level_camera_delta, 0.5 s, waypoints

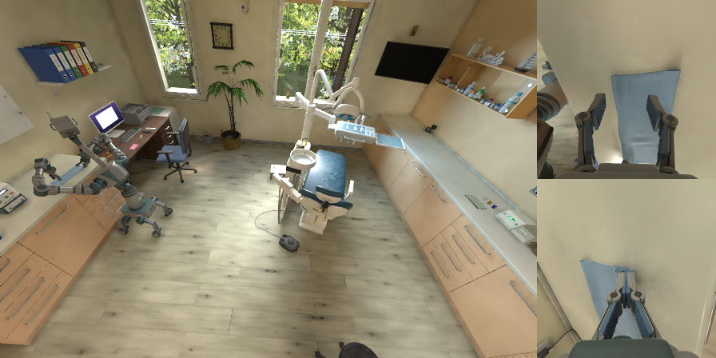R -2002 1502 1709, -56 82 11, 81 57 -16, 0. L -2059 1447 1433, -1 100 0, -98 -1 22, 60. Base. Camera 2419, 4 68 74, 100 -6 0

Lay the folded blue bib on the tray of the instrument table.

R495503501494501466501 L500500500 B500500500
